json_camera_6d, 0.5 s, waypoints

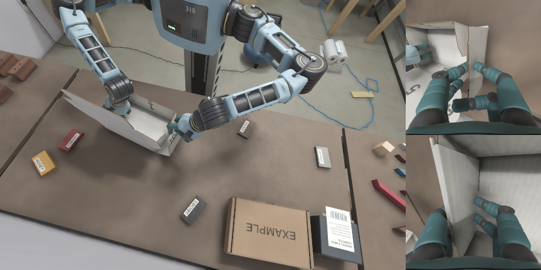R -362 -95 768, -44 24 87, 80 55 25, 6, tips 19 -14 132, 19 8 131, -19 8 130, -19 -15 132. L -81 -10 648, -49 20 85, 76 57 31, 0, tips 19 7 131, 19 -9 131, -19 -28 131, -19 -21 84. Base. Camera 1489, 6 -45 -89
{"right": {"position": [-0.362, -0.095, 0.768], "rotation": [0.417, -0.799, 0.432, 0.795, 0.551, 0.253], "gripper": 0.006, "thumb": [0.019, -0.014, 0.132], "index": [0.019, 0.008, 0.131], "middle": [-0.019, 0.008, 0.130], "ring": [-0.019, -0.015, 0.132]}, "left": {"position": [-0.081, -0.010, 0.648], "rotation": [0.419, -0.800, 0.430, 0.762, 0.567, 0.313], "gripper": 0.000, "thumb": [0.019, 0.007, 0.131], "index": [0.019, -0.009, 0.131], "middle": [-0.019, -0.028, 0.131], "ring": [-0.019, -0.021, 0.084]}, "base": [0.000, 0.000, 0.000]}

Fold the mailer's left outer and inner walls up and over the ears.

{"right": {"position": [-0.363, -0.095, 0.770], "rotation": [0.417, -0.801, 0.430, 0.789, 0.554, 0.266], "gripper": 0.000, "thumb": [0.019, -0.006, 0.129], "index": [0.019, 0.003, 0.130], "middle": [-0.019, 0.004, 0.130], "ring": [-0.019, -0.002, 0.127]}, "left": {"position": [-0.080, -0.009, 0.649], "rotation": [0.416, -0.799, 0.434, 0.756, 0.569, 0.323], "gripper": 0.009, "thumb": [0.019, 0.022, 0.131], "index": [0.019, -0.017, 0.130], "middle": [-0.019, -0.028, 0.131], "ring": [-0.019, -0.021, 0.084]}, "base": [0.000, 0.000, 0.000]}
